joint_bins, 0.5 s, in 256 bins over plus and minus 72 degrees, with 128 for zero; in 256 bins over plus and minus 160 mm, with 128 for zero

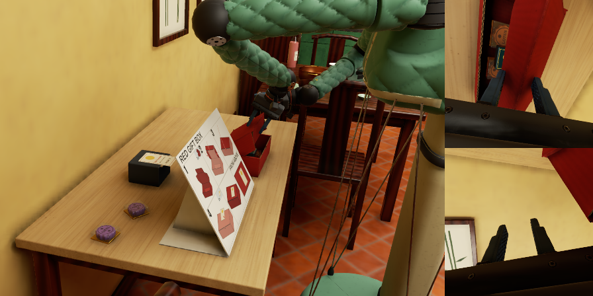R joints 2 62 -55 132 -57 -49 82, 543 -238 199, 96 23 -14, -27 92 -30, 38. L joints 84 17 -124 124 40 -77 32, 520 -52 146, 41 -1 -91, 91 -3 41, 44. Torso joints 877. Base. Camera 341 1454 696, 18 -90 -39, -97 -22 6

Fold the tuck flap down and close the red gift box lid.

159 125 119 113 142 165 94 88 120 122 118 128 98 109 143 99 128 128 128 128
